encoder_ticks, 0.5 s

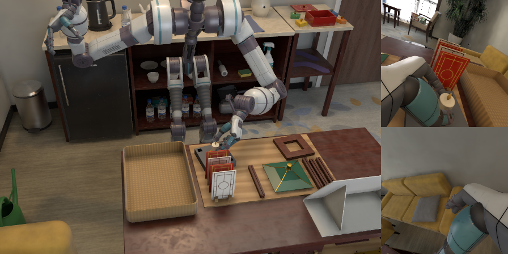R joints 9 59 85 129 71 -108 100, 394 -653 1257, 75 33 -58, 18 -94 -29, 119, tips 21 -14 152, 30 130 154, 6 130 155. L joints 59 30 -37 111 32 -52 77, 767 -13 876, 16 -77 -61, -98 -19 -2, 19, tips 22 -31 153, 23 -86 155, 9 -56 79. Torso joints 403. Base. Camera 2075 -375 2015, -78 14 -61, 17 99 1
2145,2722,3017,3514,2860,816,3182,119,21,-14,152,30,130,154,6,130,155,2714,2390,1630,3313,2409,1452,2921,19,22,-31,153,23,-86,155,9,-56,79,403,0,0,2048

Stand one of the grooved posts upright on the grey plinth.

2145,2722,3017,3514,2860,816,3183,119,21,-14,152,30,130,154,6,130,155,2769,2416,1609,3329,2433,1432,2879,26,21,-28,153,22,-89,155,9,-56,90,402,0,0,2048
